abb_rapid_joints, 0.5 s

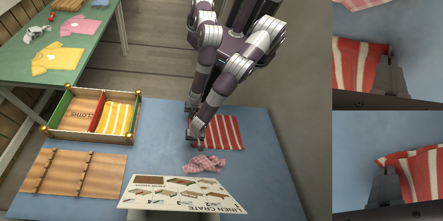R joints -44 91 -20 102 -157 -7 157, 333 94 814, -2 4 -100, -69 72 5, 2. L joints 3 59 49 50 -5 24 -135, 460 219 820, -4 3 -100, 69 -72 -5, 3. Torso joints 859. Base. Camera 838 328 1644, -42 -37 -83, -73 68 6
T_ROB_R: MoveAbsJ [-44.5,90.6,-20.3,102.4,-156.6,-7.0,157.4], vmax, fine, tool0;
T_ROB_R: g_MoveTo 2.1;
T_ROB_L: MoveAbsJ [3.2,59.2,48.7,50.5,-4.9,23.6,-134.8], vmax, fine, tool0;
T_ROB_L: g_MoveTo 2.6;
Set_torso [859.4];
Set_base [0.0,0.0,0.0];

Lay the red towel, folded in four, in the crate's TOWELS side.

T_ROB_R: MoveAbsJ [-44.5,89.7,-20.1,103.0,-156.9,-7.3,157.8], vmax, fine, tool0;
T_ROB_R: g_MoveTo 0.2;
T_ROB_L: MoveAbsJ [3.3,59.6,48.8,50.3,-5.4,23.3,-134.3], vmax, fine, tool0;
T_ROB_L: g_MoveTo 0.0;
Set_base [0.1,0.0,0.0];
